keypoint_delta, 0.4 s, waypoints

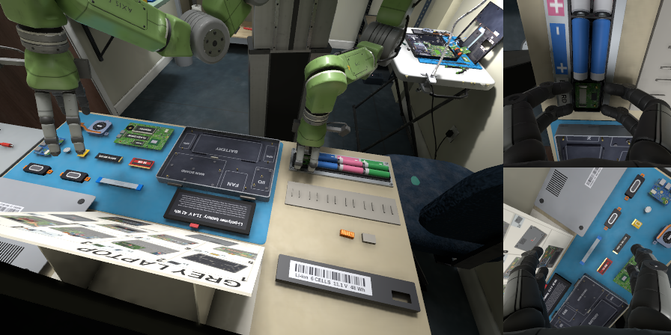R -364 310 368, -20 96 -18, -39 9 92, 126, tips 18 -74 147, 18 74 147, -18 74 147, -18 -74 147. L 156 502 455, 0 100 0, -20 0 -98, 41, tips 18 29 130, 18 -28 131, -18 -28 131, -18 29 130. Base. Camera 1337, 0 76 64, 100 -1 0

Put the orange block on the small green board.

R500500500i500500500 L500491497503500507498498499t500498501i500503500m500503500r500496500 B500500500
